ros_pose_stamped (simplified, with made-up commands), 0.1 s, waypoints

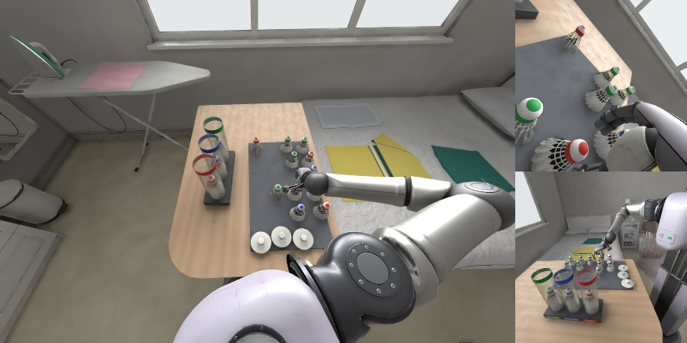R 371 -304 117, 0 0 -100, 90 -43 0, 50, tips 13 8 105, 20 71 105, 5 71 105, -9 34 55. Base. Head -21 57. Camera 115 -27 735, 50 -19 -84, -36 -93 0
pose: {position: {x: 0.3709, y: -0.3035, z: 0.1171}, orientation: {x: -0.846, y: -0.533, z: -0.003, w: 0.001}}
gripper: {position: 0.0501}
thumb: {thumb_x: 0.0129, thumb_y: 0.0080, thumb_z: 0.1045}
index: {index_x: 0.0198, index_y: 0.0706, index_z: 0.1054}
middle: {middle_x: 0.0053, middle_y: 0.0709, middle_z: 0.1052}
ring: {ring_x: -0.0086, ring_y: 0.0339, ring_z: 0.0552}
base: {forward: 0.0000, left: 0.0000, turn_left: 0.000}
head: {pan: -0.363, tilt: 1.003}

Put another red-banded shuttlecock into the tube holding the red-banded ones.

pose: {position: {x: 0.3734, y: -0.3024, z: 0.1170}, orientation: {x: -0.845, y: -0.535, z: -0.002, w: 0.000}}
gripper: {position: 0.0494}
thumb: {thumb_x: 0.0130, thumb_y: 0.0073, thumb_z: 0.1045}
index: {index_x: 0.0197, index_y: 0.0706, index_z: 0.1054}
middle: {middle_x: 0.0053, middle_y: 0.0710, middle_z: 0.1052}
ring: {ring_x: -0.0086, ring_y: 0.0339, ring_z: 0.0548}
base: {forward: 0.0004, left: 0.0005, turn_left: 0.001}
head: {pan: -0.355, tilt: 1.000}
